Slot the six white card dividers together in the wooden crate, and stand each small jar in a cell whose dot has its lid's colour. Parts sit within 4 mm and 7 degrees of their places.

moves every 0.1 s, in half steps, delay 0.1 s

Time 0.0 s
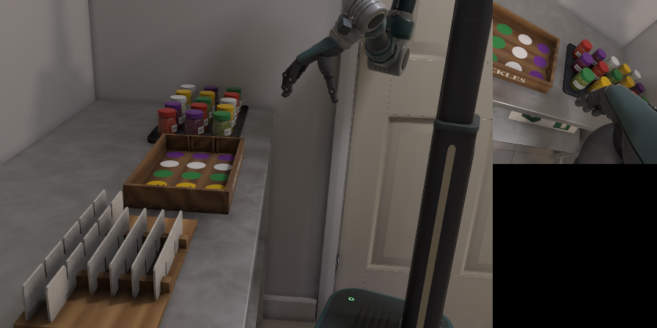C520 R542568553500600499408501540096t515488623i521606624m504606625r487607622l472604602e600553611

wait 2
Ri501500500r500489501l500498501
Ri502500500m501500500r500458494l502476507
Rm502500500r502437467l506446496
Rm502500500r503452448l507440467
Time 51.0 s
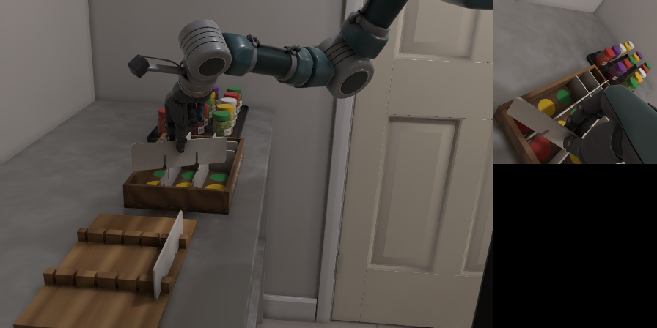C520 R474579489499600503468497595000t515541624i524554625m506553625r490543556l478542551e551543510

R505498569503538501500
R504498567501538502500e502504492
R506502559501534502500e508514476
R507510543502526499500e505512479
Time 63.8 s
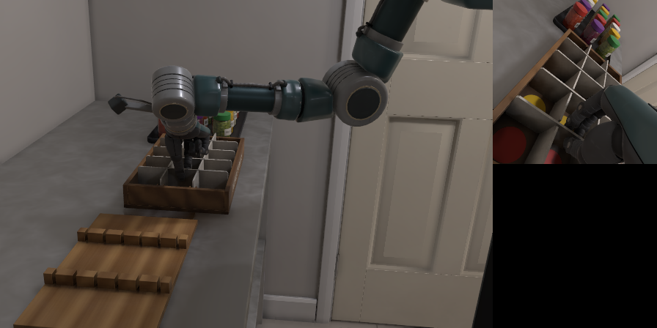C520 R473597496503600506508493599000t515540624i524554626m506554625r490543556l478542551e552551484

R503500498t500499500i500503500m500502500
R503496498t500498500i500503500m500503500
R503478498t500491500i500509500m500509500r500499504l501498502
R502456499500500500500t500485500i500513500m500514500r500499503l500499502
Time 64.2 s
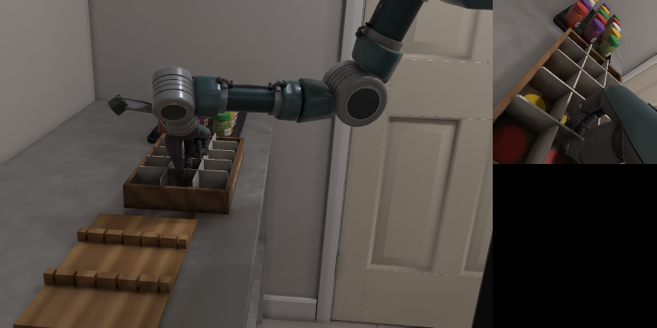C520 R474597496504600506508493599004t515538624i524557625m506556625r490543556l478542551e552551484

R504438507500494500500t500482500i500516500m500517500r500498506l500499504e498496523
R510434515500484500500t500482500i500518500m500517500r500499504l500499503e509498538
R514452524497476499500l501498504e524502546
R517476529496470501500m500506500r500500502l501499503
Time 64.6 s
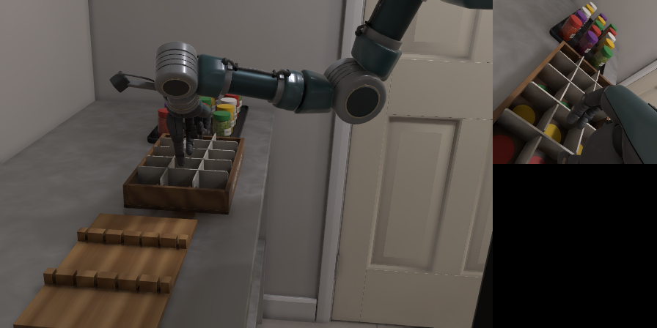C520 R474586498503600506503493600042t515518624i524575625m506576625r490541562l478540555e553550489

R518490534497466499500i499502500r500500502l501499504
R518494534498464501500r500500502l500500502
R518494534498466501500r500500502l500500502
R520494533498466501500
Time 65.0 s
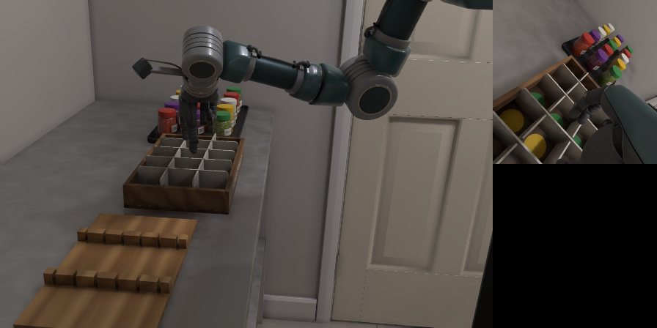C520 R478582505502600504479496598055t515512624i524582625m506582625r490541564l479539559e562551500

R518494534496466501500
R518494534496466501500
R517494532498466501500
R517494529498468501500e544476557
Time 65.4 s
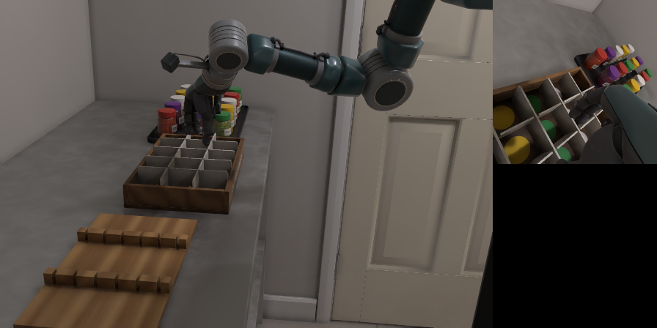C520 R482581513501600502452499588055t515512624i523582625m506582625r490541565l478539560e575548514

R513496523498476501500e532476548
R510496515498482501500e524482532
R504498507
R503498501
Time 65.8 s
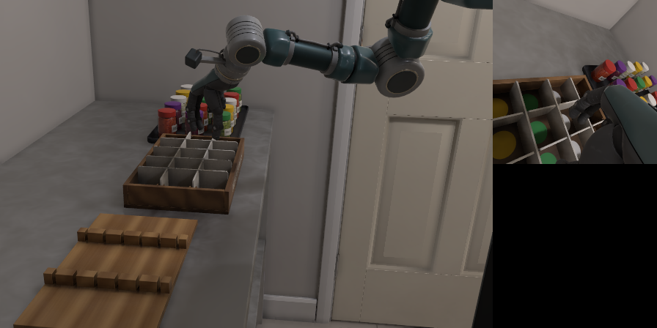C520 R484581518500600500438500579055t515512624i523582625m506582625r490541565l478539560e579544521

R502498499500500500500
hold
B500499500
B500496500
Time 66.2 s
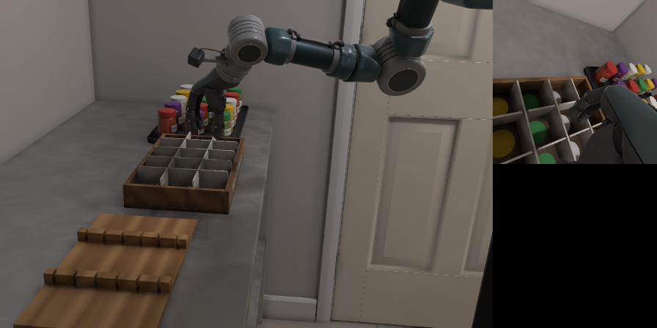C520 R484581518500600500437500578055t515512624i523582625m506582625r490541565l478539560e580544521

B500489501
B500482501
B499474501
B499467502
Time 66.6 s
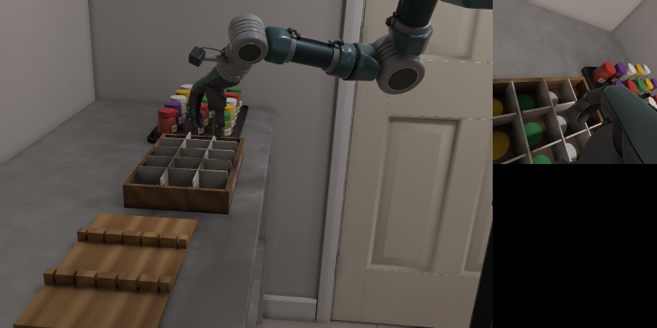C520 R485581523500600500437500578055t515512624i523582625m506582625r490541565l478539560e581544528

B499461503
B499458503
B499455502
R501498494 B499452503
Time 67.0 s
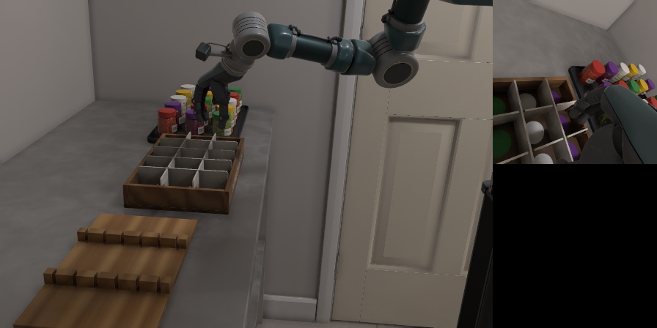C520 R487581540500600500437500577055t515512624i523582625m506582625r490541565l478539560e583544546

B499451503
B499451503
B499452503
B499455503
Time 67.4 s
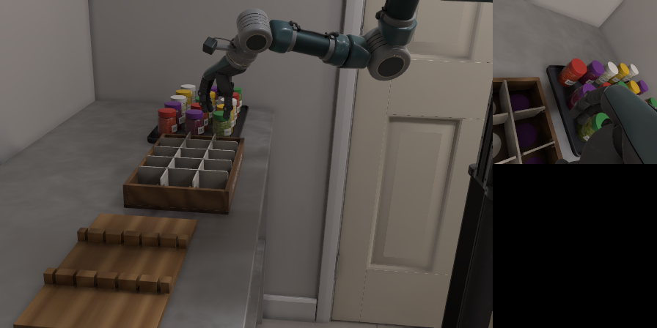C520 R488581557500600500436500577055t515512624i523582625m506582625r490541565l478539560e584544561

B499459503
B499463502
B499469502
B499476501
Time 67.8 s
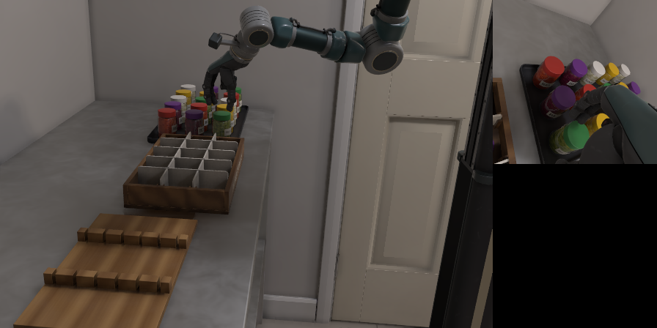C520 R490581576500600500435500576055t515512624i523582625m506582625r490541565l478539560e585544583

B500483501
B500490501
hold
hold
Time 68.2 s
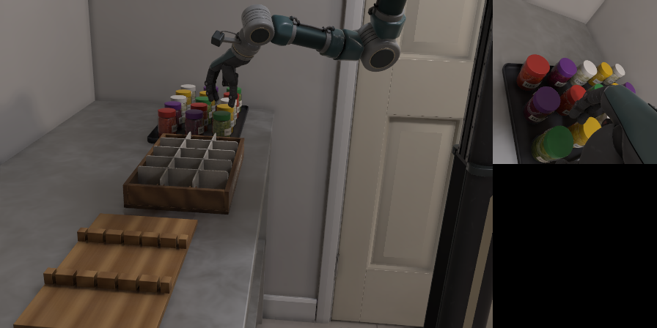C520 R490581582500600500435500576055t515512624i523582625m506582625r490541565l478539560e585544587

hold
hold
hold
hold
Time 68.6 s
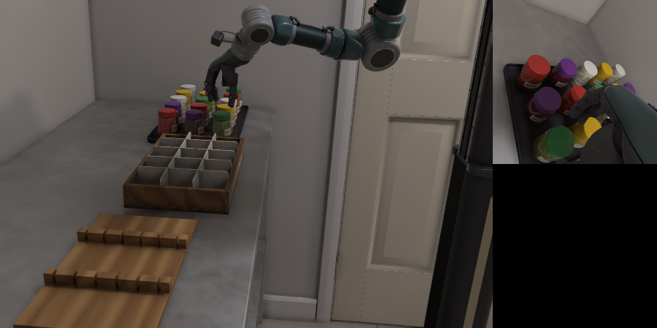C520 R490581581500600500435500576055t515512624i523582625m506582625r490541565l478539560e586544587

hold
hold
R500518500
R499538503500502500500
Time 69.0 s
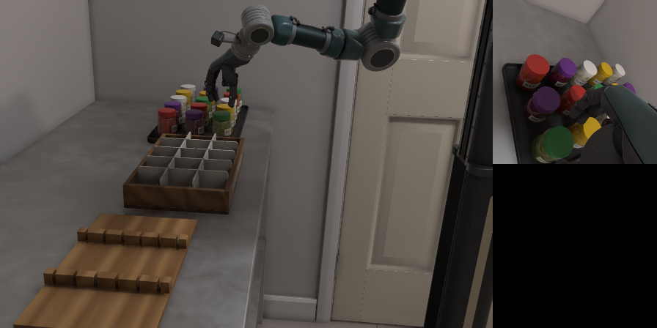C520 R490581582500600500435500576055t515512624i523582625m506582625r490541565l478539560e586544587

R501548502
R502542499
R501526497
hold
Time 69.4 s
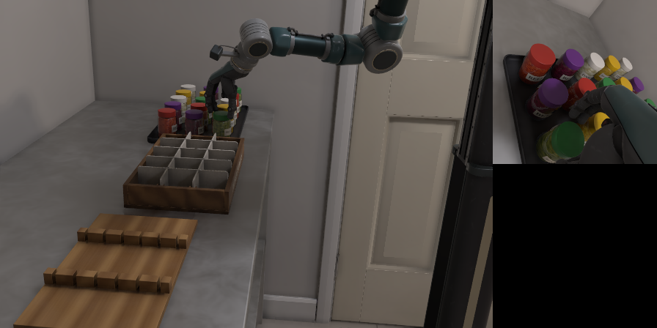C520 R490590583500600500436500577055t515512624i523582625m506582625r490541565l478539560e587545585

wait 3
Rt500503500i500497500m500498500
Rt500506500i500495500m500495500
Ri500495500
Rt500504500i500495500m500495500
